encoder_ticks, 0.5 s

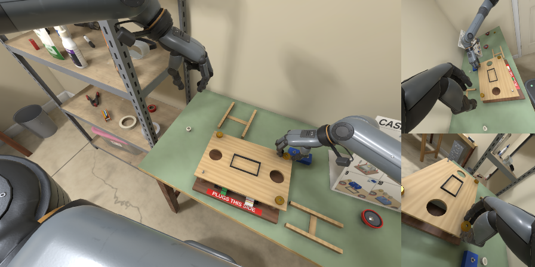R joints 42 64 -55 105 94 -53 -41, 531 -162 932, -1 -2 -100, 18 98 -2, 28, tips 17 24 123, 26 69 124, 6 69 125, -13 40 66. L joints 86 98 -70 128 126 -56 -25, 470 177 1198, 0 0 -100, -34 94 0, 32, tips 17 -22 123, 26 -71 125, 6 -71 125, -13 -40 66. Torso joints 748. Base. Camera 120 25 1494, 57 20 -80, 34 -94 0
2525,2772,1423,3248,3114,1445,1580,28,17,24,123,26,69,124,6,69,125,-13,40,66,3026,3165,1255,3509,3480,1411,1764,32,17,-22,123,26,-71,125,6,-71,125,-13,-40,66,748,0,0,2048

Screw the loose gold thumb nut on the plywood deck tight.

2675,2555,1397,2938,3256,986,904,28,17,25,123,25,69,124,6,69,125,-13,40,67,3026,3166,1255,3509,3481,1411,1764,32,17,-22,123,26,-71,125,6,-71,124,-13,-40,66,748,0,0,2048
